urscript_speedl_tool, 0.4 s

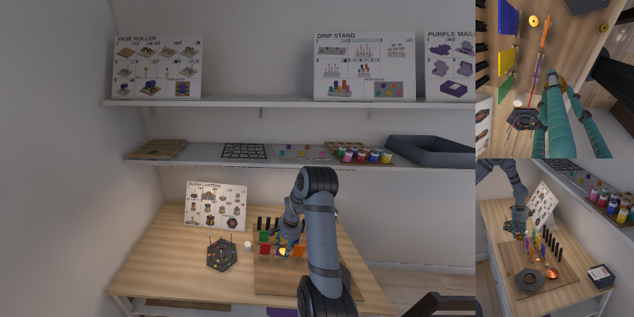R 229 767 484, -1 100 -1, 83 0 -56, 49. Base. Camera 919, 0 46 89, 100 0 0

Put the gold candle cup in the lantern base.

speedl(in_tool([-0.082, -0.218, -0.032, 0.01, 0.01, -0.36]), a=5)
rq_move(172)
set_base([0.000, 0.000, 0.000])
